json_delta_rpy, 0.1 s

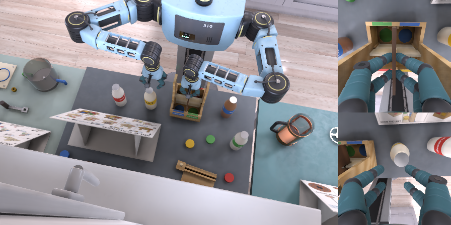R 305 -150 207, 1 0 -100, -2 -100 0, 36, tips 19 -26 131, 19 26 131, -19 26 131, -19 -26 131. L 293 16 161, 0 2 -100, -1 -100 -2, 0, tips 19 7 130, 19 -8 130, -19 -8 130, -19 7 130. Base. Camera 861 25 1286, -37 -7 -93, -21 98 1

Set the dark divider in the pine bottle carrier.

{"left": {"position": {"x": 0.1, "y": 0.1, "z": -2.1}}}
